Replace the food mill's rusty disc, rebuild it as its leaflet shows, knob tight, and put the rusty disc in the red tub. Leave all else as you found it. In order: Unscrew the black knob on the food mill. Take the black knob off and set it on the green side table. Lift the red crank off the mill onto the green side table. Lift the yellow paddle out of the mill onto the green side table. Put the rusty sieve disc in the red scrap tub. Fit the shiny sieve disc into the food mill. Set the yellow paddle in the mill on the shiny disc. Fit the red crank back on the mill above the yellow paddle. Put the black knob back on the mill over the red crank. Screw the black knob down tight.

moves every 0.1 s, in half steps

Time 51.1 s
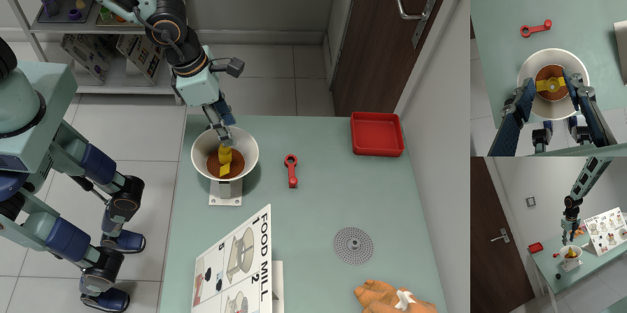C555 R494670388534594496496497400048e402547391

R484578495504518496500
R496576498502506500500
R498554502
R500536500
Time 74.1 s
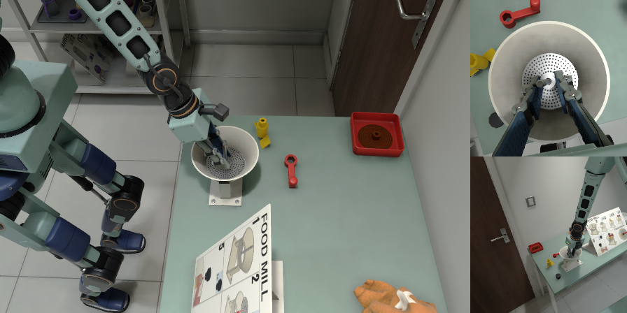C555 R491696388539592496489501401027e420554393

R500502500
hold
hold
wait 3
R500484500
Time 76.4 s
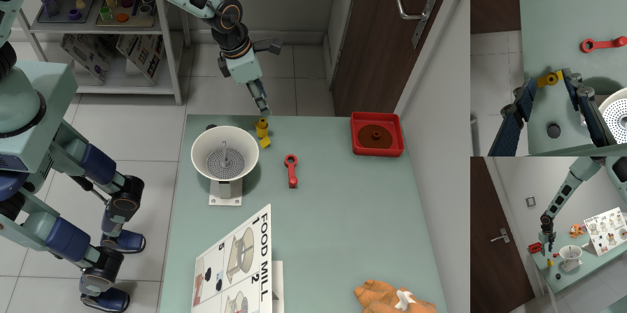C555 R516687422534594505516500401046e431563390

R498540500
R498518498
hold
hold
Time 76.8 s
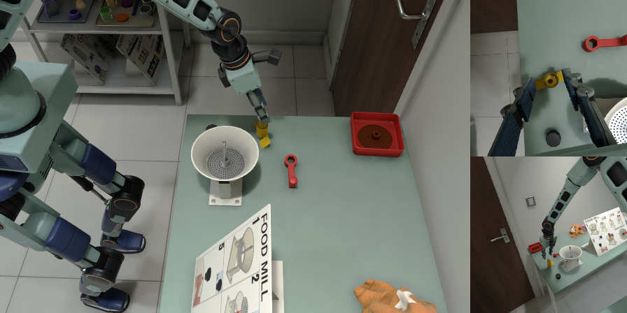C555 R516692422535594505516500401046e434565391

hold
R500514500
R502528500
R502544500
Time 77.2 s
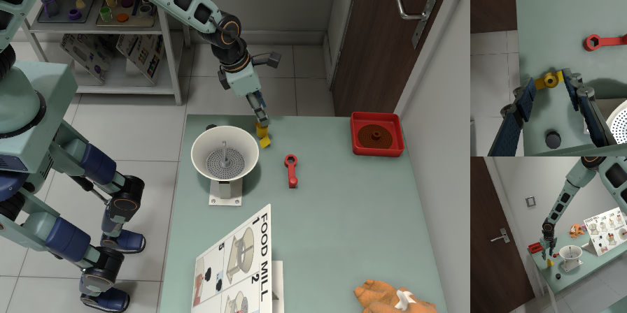C555 R516695422535594505516500401046e435566392

R500552498
R500548500
R500538500
R500528498
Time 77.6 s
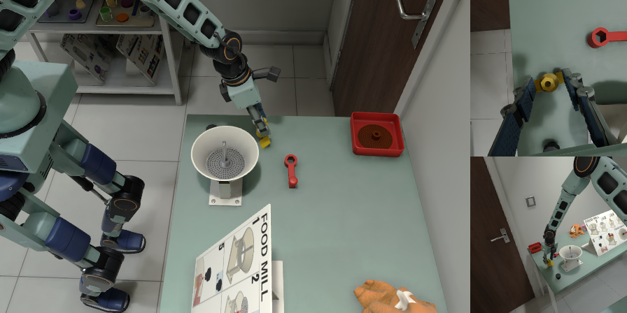C555 R516705422534594505516500401046e440571396

R500520500
R500512500
hold
hold
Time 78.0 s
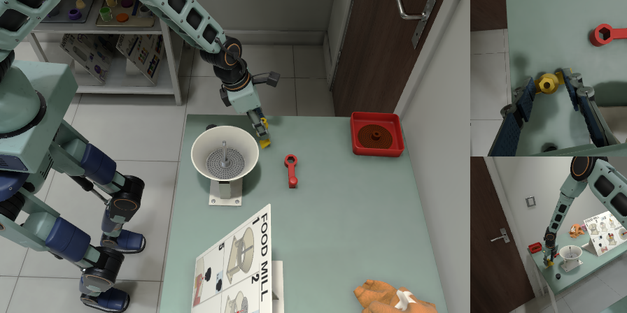C555 R516708422535594505516500401046e442573397

R500500498500500500460
R500500498500500500460
R500500500500500500460
R500500500500500500466
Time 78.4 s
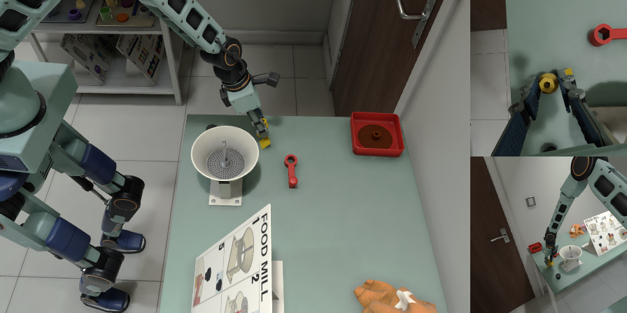C555 R516708422535594505516500401029e442573397

hold
hold
hold
hold
R500482500
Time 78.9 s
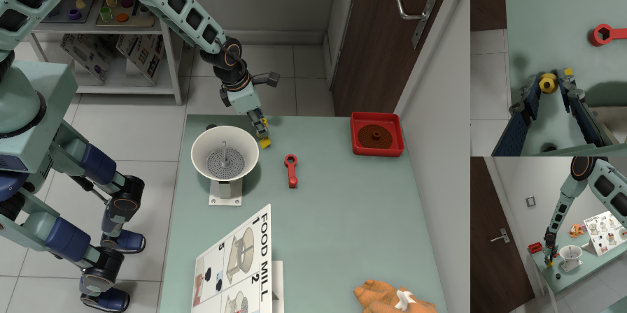C555 R516708422535594505516500401029e442573397

R500460500
R500434502
R498416500
R500400500
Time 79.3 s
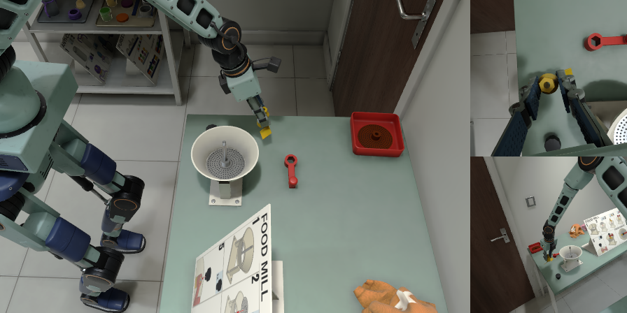C555 R516695422535594505516500401029e435566393

R498398500
R493398491500502502500e446462471
R486404479500506502500
R472420455500510500500
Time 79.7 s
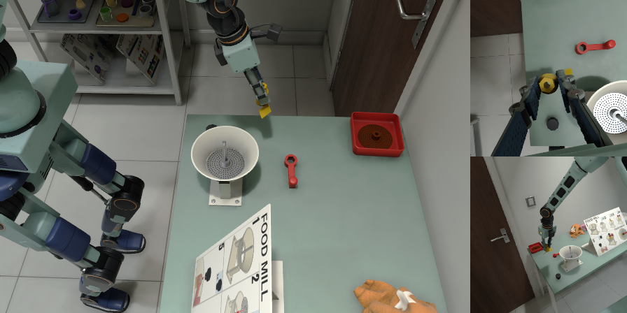C555 R514672419535594504513500401029e423557388

R458438436500516500500
R447462423500520500500
R443480417500520502500
R440490412500522502500
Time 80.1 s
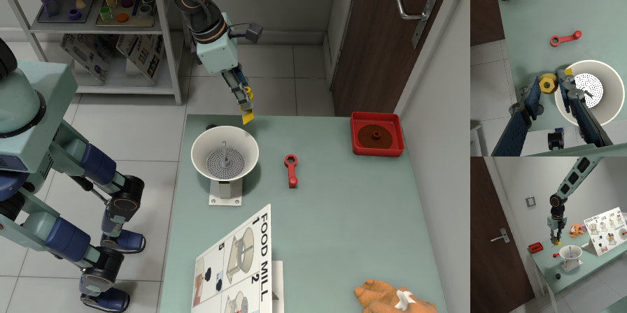C555 R503663404535594500500500400029e406549387

R441496414500522502500
R454514432500518500500
R468530453498512500500
R484536476498506502500
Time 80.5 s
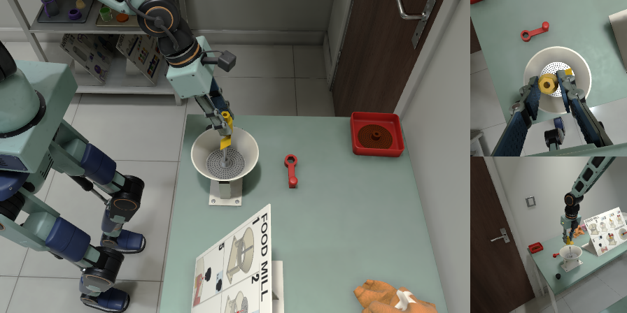C555 R493665389535593496487500401029e398546388

R495530491
R500516500
R500504500
hold
